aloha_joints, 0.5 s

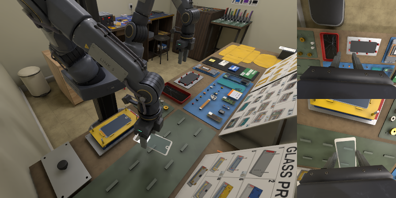R joints -2 48 6 84 -30 54 7, 546 -163 90, 1 0 -100, -30 95 0, 61. L joints 1 8 -10 120 -24 50 3, 349 301 172, 0 0 -100, 1 100 0, 35. Torso joints 512. Base. Camera 755 -377 533, -54 54 -65, 70 72 1
[0.026, 0.146, -0.178, 2.099, -0.416, 0.873, 0.056, 0.32, -0.031, 0.846, 0.098, 1.460, -0.531, 0.936, 0.130, 0.56, 0.512, 0.000, 0.000, 0.000]

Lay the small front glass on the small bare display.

[0.026, 0.147, -0.178, 2.099, -0.416, 0.872, 0.056, 0.32, 0.118, 0.616, 0.224, 1.862, -0.682, 0.822, -0.450, 0.51, 0.512, 0.000, 0.000, 0.000]
